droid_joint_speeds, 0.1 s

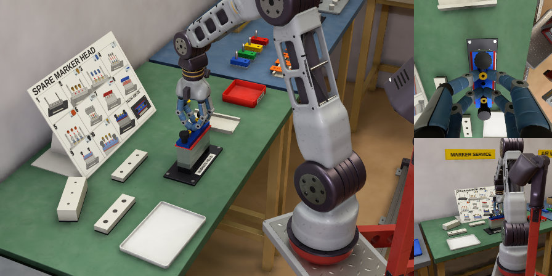R joints 71 17 113 0 50 157, 444 -449 136, -1 1 -100, -66 75 1, 8, tips 19 -12 146, 18 13 146, -18 6 146, -18 -5 145. Torso joints 378. Base. Camera 1003 909 1078, -33 -76 -56, -91 41 0

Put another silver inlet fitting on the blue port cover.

[0.00, 0.02, 0.01, 0.00, -0.03, 0.00, 1.00, 0.000, 0.000, 0.000, 0.000, 0.000, 0.000, 0.000, 0.000, 0.000, 0.000, 0.000, 0.000, 0.000, 0.000, 0.000, 0.00]
